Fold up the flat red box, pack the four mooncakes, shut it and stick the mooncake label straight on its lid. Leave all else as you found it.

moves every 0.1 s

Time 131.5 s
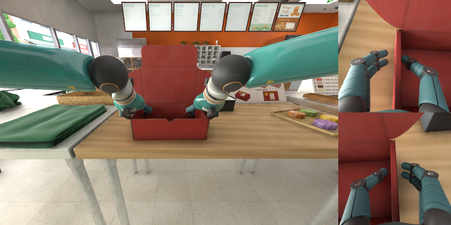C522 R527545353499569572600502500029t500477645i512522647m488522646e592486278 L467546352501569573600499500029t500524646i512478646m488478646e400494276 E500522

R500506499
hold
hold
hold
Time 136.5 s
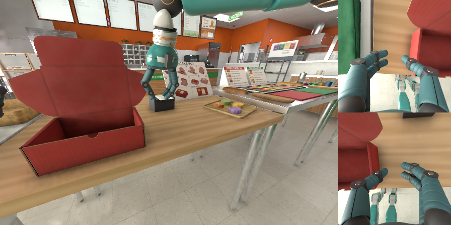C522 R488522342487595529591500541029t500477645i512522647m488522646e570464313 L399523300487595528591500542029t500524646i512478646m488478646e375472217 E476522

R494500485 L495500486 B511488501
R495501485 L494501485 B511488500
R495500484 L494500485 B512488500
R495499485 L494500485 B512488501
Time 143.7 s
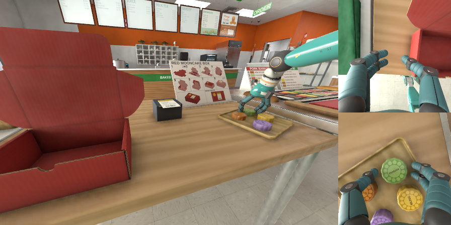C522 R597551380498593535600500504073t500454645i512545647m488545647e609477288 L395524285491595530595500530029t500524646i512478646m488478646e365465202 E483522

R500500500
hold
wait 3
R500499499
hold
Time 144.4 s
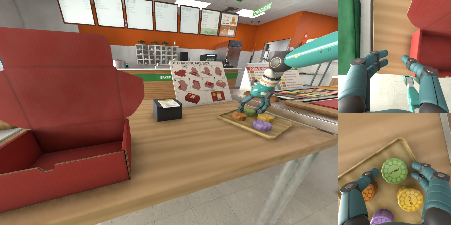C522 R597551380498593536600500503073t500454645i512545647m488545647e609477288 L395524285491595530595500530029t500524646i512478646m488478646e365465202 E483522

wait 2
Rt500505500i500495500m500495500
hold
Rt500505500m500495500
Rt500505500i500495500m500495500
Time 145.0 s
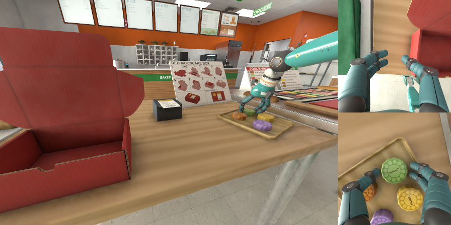C522 R597551380498593536600500503065t500459645i512541647m488540647e609476288 L395524285491595530595500530029t500524646i512478646m488478646e365465202 E483522

Rt500505500i500495500m500495500
Rt500505500i500495500m500495500
Rt500505500i500495500m500495500
Rt500505500i500495500m500495500
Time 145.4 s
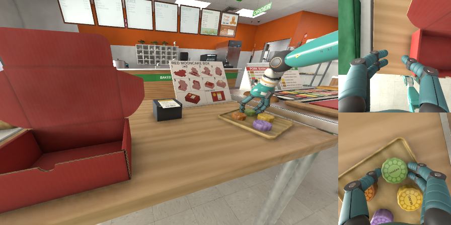C522 R597551380498593536600500503054t500464645i512536647m488535647e609476288 L395524285491595530595500530029t500524646i512478646m488478646e365465202 E483522

Rt500505500i500495500m500495500
Rt500499500i500494500m500500499
Rt500502499i500498499m500498499
Rt500504499m500497499
Rt500505499
Rm500498500
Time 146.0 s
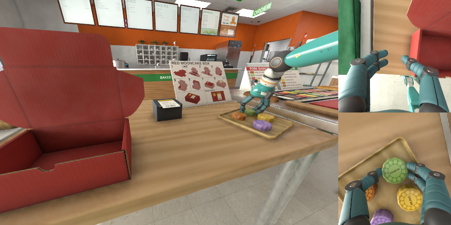C522 R597551380498593536600500503050t500466645i512533646m488533646e609476288 L395524285491595530595500530029t500524646i512478646m488478646e365465202 E483522

Ri500498500
hold
hold
R500485500
R499470499
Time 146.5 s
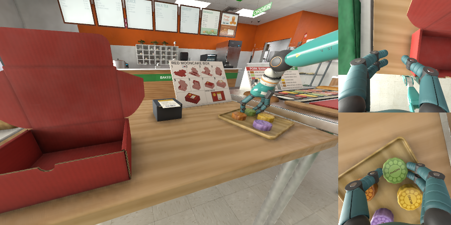C522 R596549380498594535600500504049t500467645i512533647m488533646e610475288 L395524285491595530595500530029t500524646i512478646m488478646e365465202 E483522

R495460492
R488460483
R477464477
R466472474
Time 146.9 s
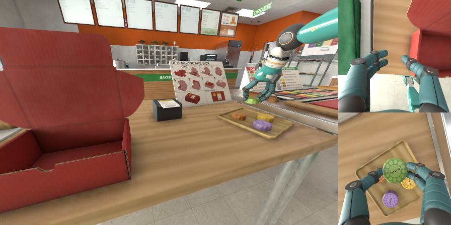C522 R591532374499593536600500503049t500467645i512533647m488533646e615466283 L395524285491595530595500530029t500524646i512478646m488478646e365465202 E483522

R454484474499499500500i500497500m500497500
R447494477
R443499478499498500500e491497509
R443498478e488496511
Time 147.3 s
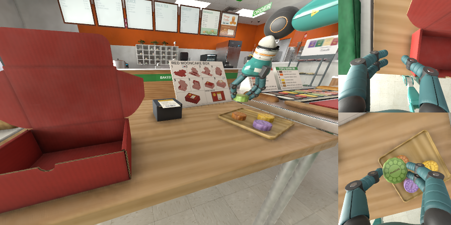C522 R569528363499593536600500505048t500467645i512532647m488532646e614462283 L395524285491595530595500530029t500524646i512478646m488478646e365465202 E483522

R444498478499498501500
R444497478
R443500477499499500500
R444499477500498500500
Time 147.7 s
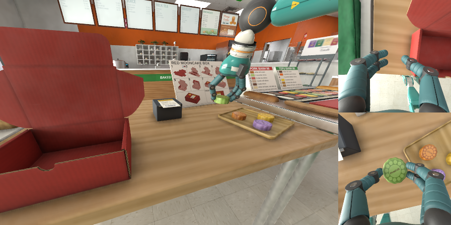C522 R545527354498593536600500507048t500467645i512532647m488532646e606463290 L395524285491595530595500530029t500524646i512478646m488478646e365465202 E483522

R446498474500498500500
R449498468499497500500e474500516
R453499463499497500500e475499514
R456500460500497500500e475501513
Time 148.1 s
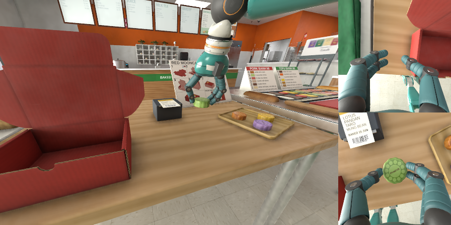C522 R522526341496593536599500511048t500467645i512532647m488532646e595463297 L395524285491595530595500530029t500524646i512478646m488478646e365465202 E483522

R457501458500496500500e472502513
R456500459499496500500
R453499464499495500500
R449498470499493500500
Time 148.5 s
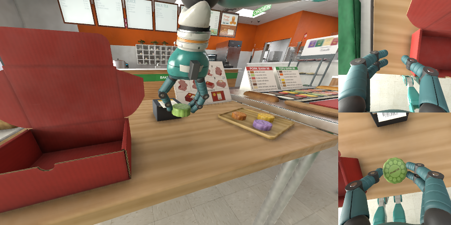C522 R502526323494593535599500517048t500467645i512532647m488532646e580465303 L395524285491595530595500530029t500524646i512478646m488478646e365465202 E483522

R446497475500492500500
R444497478500492501500
R443498481500494501500
R442500483500496500500e442500499
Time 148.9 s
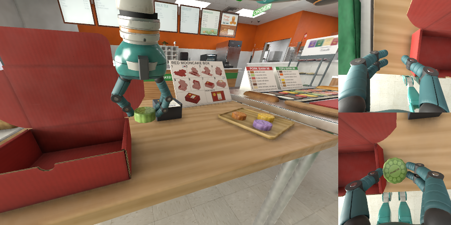C522 R478525314490593534596500527047t500467645i512532647m488532646e558466306 L395524285491595530595500530029t500524646i512478646m488478646e365465202 E483522

R441502485500498500500e440500494
R440502486t500503500m500497499
R441502487
R441503487
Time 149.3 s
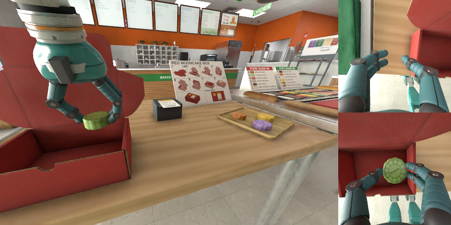C522 R452526307490594534596500529047t500467645i512532647m488531646e531467302 L395524285491595530595500530029t500524646i512478646m488478646e365465202 E483522

R441503488t500503500
R445502489i500498500
R466501493
R489500498
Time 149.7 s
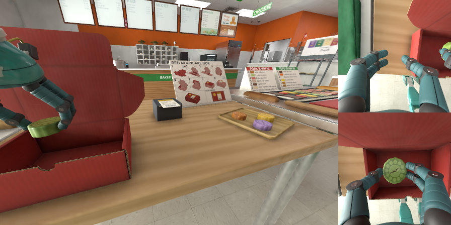C522 R431527302490594534596499529047t500468646i512531647m488531646e511468291 L395524285491595530595500530029t500524646i512478646m488478646e365465203 E483522

R500500501
hold
R500502501
R499514504
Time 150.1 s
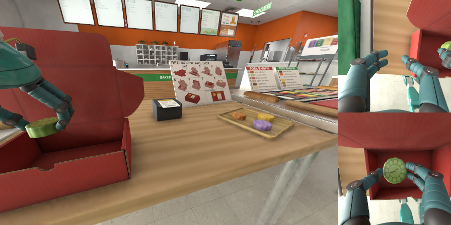C522 R430528303490594534596500529046t500468646i512531647m488531646e511469291 L395524285491595530595500530029t500524646i512478646m488478646e365465202 E483522

R498527508
R498533509
R498532508
R499530505
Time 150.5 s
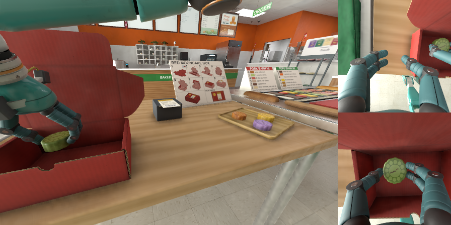C522 R430541306490594534596500529046t500468646i512531647m488531646e510476290 L395524285491595530595500530029t500524646i512478646m488478646e365465202 E483522

R500528501
R500522500
R500514499
R500506499
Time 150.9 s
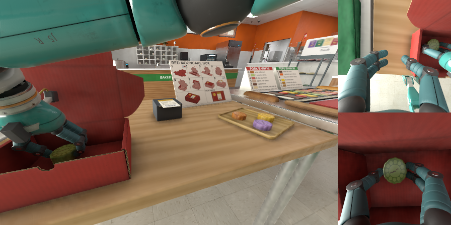C522 R429550307490594534596500529046t500468646i512531647m488531646e509481289 L395524285491595530595500530029t500524646i512478646m488478646e365465202 E483522

Rt500504499i500497499m500497500
hold
R500500500
Rt500502500i500498500m500498500
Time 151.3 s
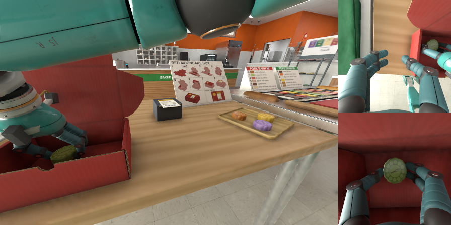C522 R429551306490593534596500529045t500468645i512531647m488531646e509482289 L395524285491595530595500530029t500524646i512478646m488478646e365465202 E483522

Rt500501500i500499500m500499500
Rt500499500i500501500m500501500
Rt500498500i500502500m500502500
Rt500496500i500504500m500504500
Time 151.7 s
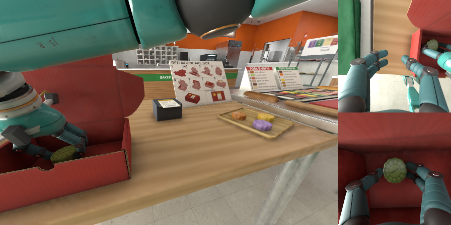C522 R429551306490594534596500529049t500467646i512532647m488532646e509482289 L395524285491595530595500530029t500524646i512478646m488478646e365465202 E483522

Rt500495500i500505500m500505500
Rt500492500i500508500m500508500
Ri500507500
hold
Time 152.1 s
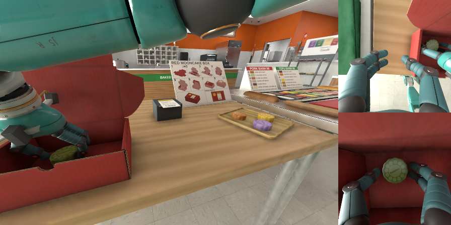C522 R429551306490594534596500529063t500459646i512540647m488539646e509482289 L395524285491595530595500530029t500524646i512478646m488478646e365465202 E483522

hold
hold
hold
R500485501t500496500i500504500m500505500
R501468500
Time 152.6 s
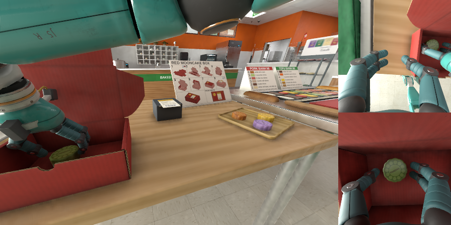C522 R429546307490593534596500529068t500457646i512542647m488542646e509480289 L395524285491595530595500530029t500524646i512478646m488478646e365465202 E483522

R507458496t500496500m500504500
R516457493
R529463496
R542472501
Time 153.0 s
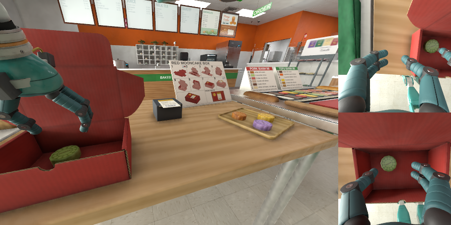C522 R439529305489593534596500529073t500454646i512544647m488545646e517470295 L395524285491595530595500530029t500524646i512478646m488478646e365465202 E483522

R555484508
R563493513
R568498516
R567499517
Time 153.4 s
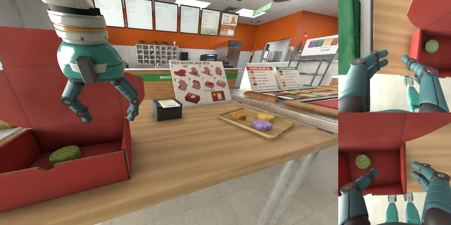C522 R466526310489593535596501529073t500454646i512544647m488545646e542466304 L395524285491595530595500530029t500524646i512478646m488478646e365465202 E483522

R566500518499503499500
R566501520499506499500
R565502523500507499500
R563502524500508499500
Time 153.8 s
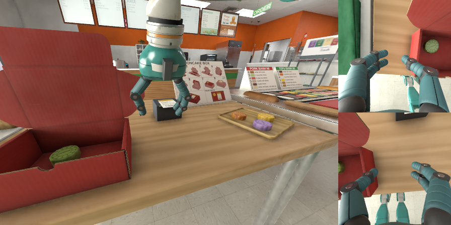C522 R495526319492593535598500521073t500454646i512544647m488545646e570465305 L395524285491595530595500530029t500524646i512478646m488478646e365465202 E483522

R563502525500507500500
R563502525500505500500
R563502526500504499500
R563502526500503499500
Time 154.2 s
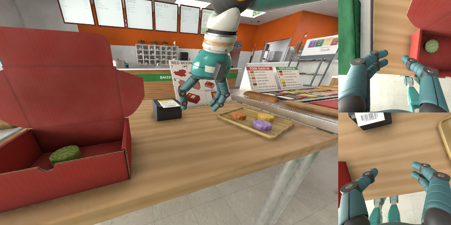C522 R522527330495593535599500514073t500454646i512544647m488545646e595463297 L395524285491595530595500530029t500524646i512478646m488478646e365465202 E483522

R563501526500503500500
R563501526500503500500e540489469
R563501526500503500500
R562501526501503500500
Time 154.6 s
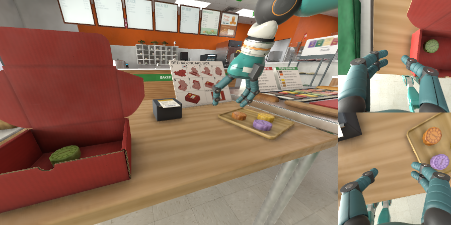C522 R550527342496593535600500510073t500454646i512544647m488545646e613460283 L395524285491595530595500530029t500524646i512478646m488478646e365465202 E483522

R564501527501503500500
R564501526500503500500
R564501526
R563501526501502499500
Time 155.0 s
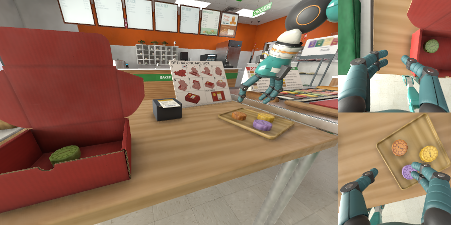C522 R578528353497594535600501506073t500454646i512544647m488545646e622458273 L395524285491595530595500530029t500524646i512478646m488478646e365465202 E483522

R562502526501503499500
R560507525
R552522522501501500500e499507504
R541535518
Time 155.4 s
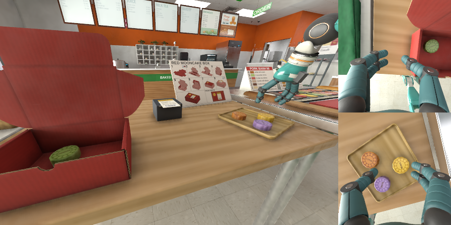C522 R602535363498593535600501503073t500454646i512544647m488545646e623459272 L395524285491595530595500530029t500524646i512478646m488478646e365465202 E483522

R523526511
R508510503
hold
R499500499500501499500
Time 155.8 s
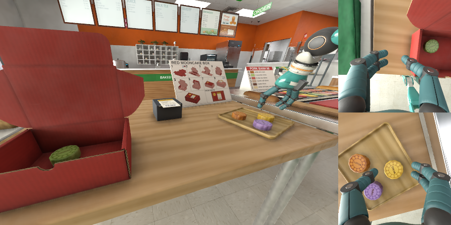C522 R606539364498593536600500503073t500454646i512544647m488545646e623462274 L395523285491595530595500530029t500524646i512478646m488478646e365465203 E483522

hold
hold
R499511500
R499522499
